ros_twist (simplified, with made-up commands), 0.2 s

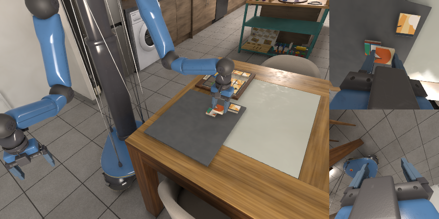R 445 -457 855, 0 0 -100, 0 -100 0, 94. L 525 354 820, 0 0 -100, 92 40 0, 49. Base. Camera 1068 -208 1452, -69 33 -64, 49 87 -8

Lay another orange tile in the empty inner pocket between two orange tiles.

right_twist: {linear: {x: 0.000, y: 0.000, z: 0.000}, angular: {x: 0.00, y: 0.00, z: 0.00}}
right_gripper: {position: 0.094}
left_twist: {linear: {x: -0.162, y: 0.237, z: 0.001}, angular: {x: 0.00, y: 0.00, z: 0.00}}
left_gripper: {position: 0.045}
cmd_vel: {linear: {x: 0.000, y: 0.000}, angular: {z: 0.00}}
